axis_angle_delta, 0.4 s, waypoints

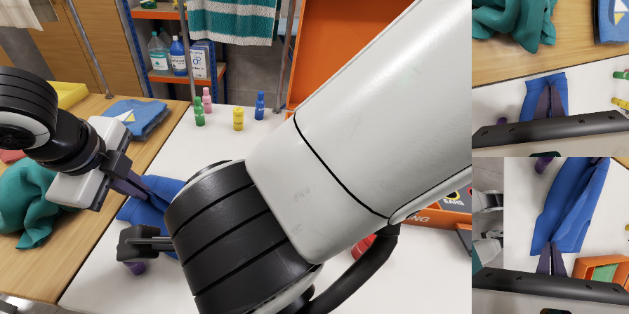R 301 -38 837, 37 -9 -93, 89 -24 38, 4. L 446 160 834, 36 -10 -93, 89 -25 37, 5. Base. Head -5 42. Camera 153 -7 1178, 74 -7 -67, -9 -100 0

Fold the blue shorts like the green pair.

right position: 2.5 -0.8 3.1; rotation: 0.03 1.00 0.03 2.3; gripper: 0.0
left position: 1.3 -0.3 1.4; rotation: 0.27 0.96 -0.03 2.0; gripper: 0.0
base: 0.0 0.0 0.0
